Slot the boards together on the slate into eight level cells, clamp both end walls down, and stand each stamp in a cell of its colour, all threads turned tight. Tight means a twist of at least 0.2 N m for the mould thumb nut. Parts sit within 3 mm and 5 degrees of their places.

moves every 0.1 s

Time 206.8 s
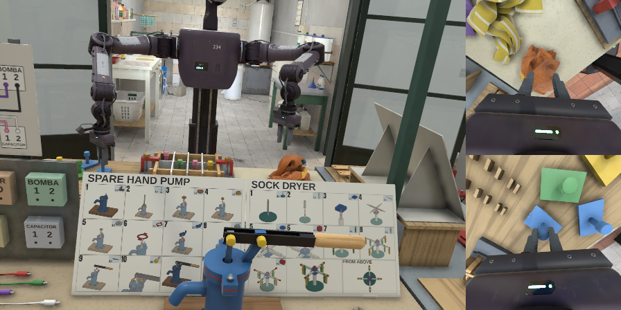C520 R379654610500600500423500563021e361541670 L564623629500600500429500571038e595533693

hold
R501497501
R503486501
R508474501
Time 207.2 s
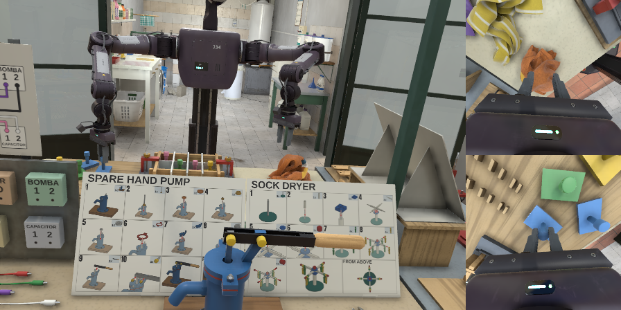C520 R380650609500600499423501563021e361541670 L564623629500600500429500571038e595533693

R523465502
R537462503
R545463502
R547465501
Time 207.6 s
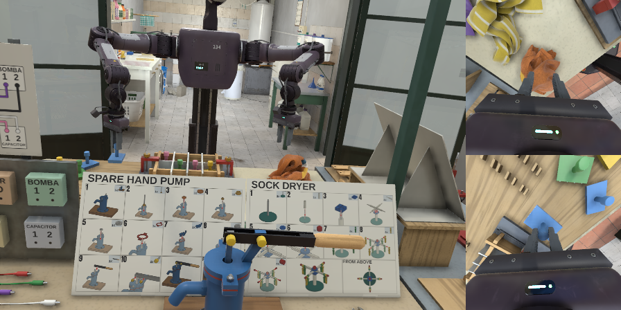C520 R396634609500600499423501563021e361535670 L564623629500600500429500571038e595533693

R547465502501500500500
R547465502
R547465502e527477482
R547466503e529474483
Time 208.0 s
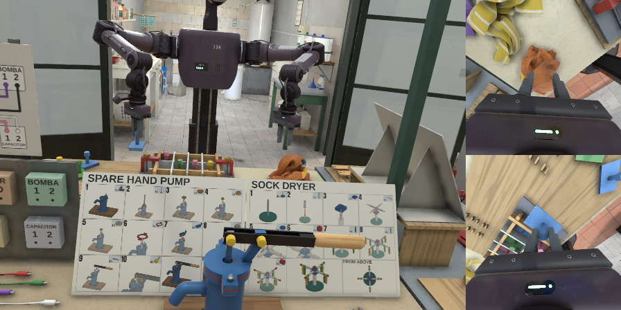C520 R417619609500600500423500563021e369528663 L564623629500600500429500571038e595533693

R547465502e532473485
R547467502e535474486
R547471502e538475488
R544482502e537483488
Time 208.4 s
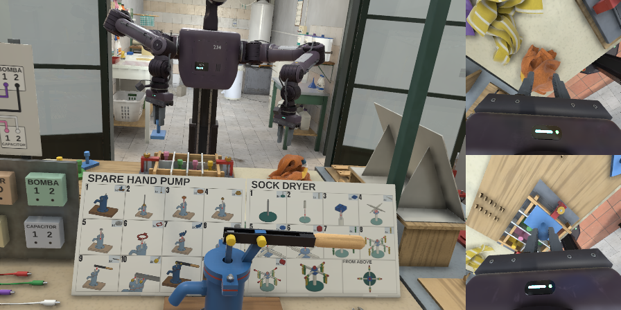C520 R438606608500600500423500563021e383516657 L564623629500600500429500571038e595533693

R528513502e526503487
R511543502e515523486
R500556501e506533488
R497555500
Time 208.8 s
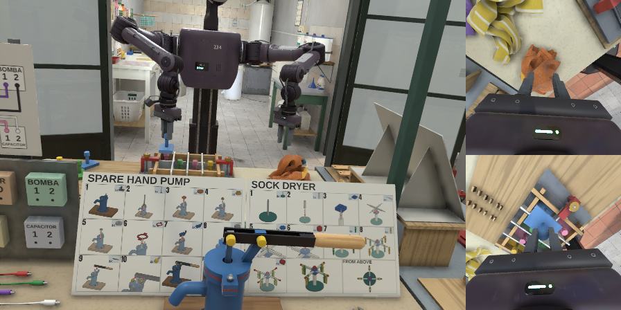C520 R444624608500600501423500563021e390523652 L564623629500600500429500571038e595533693

R497543501
R499528502499500500500
R500513502
R499503502
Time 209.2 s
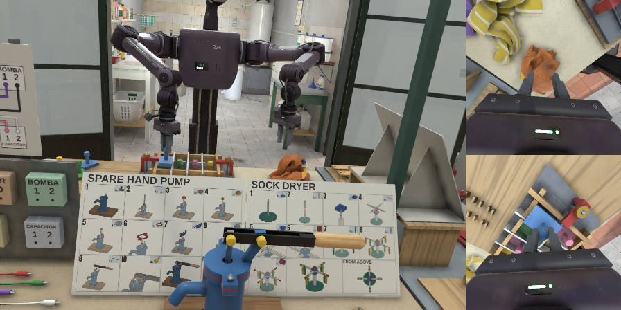C520 R444634608500600500423500563021e392530649 L564623629500600500429500571038e595533694

hold
hold
hold
hold
hold
